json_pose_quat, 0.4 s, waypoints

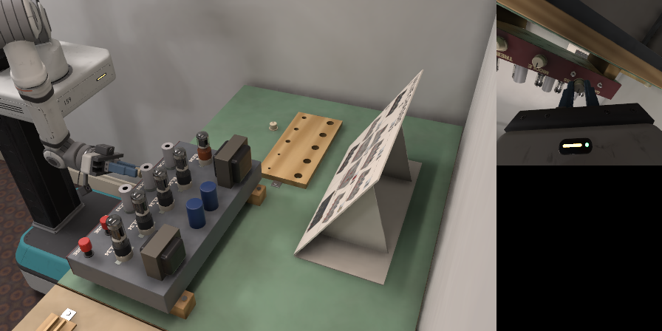R 526 -208 63, 100 7 -5, -9 86 -51, 19. Base. Camera 1201 -896 795, -36 69 -62, 90 42 -6
{"arm": {"position": [0.526, -0.208, 0.063], "rotation": [0.669, -0.215, 0.694, -0.159], "gripper": 0.019}, "base": [0.000, 0.000, 0.000]}

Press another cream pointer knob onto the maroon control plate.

{"arm": {"position": [0.537, -0.221, 0.059], "rotation": [0.688, -0.151, 0.691, -0.161], "gripper": 0.000}}
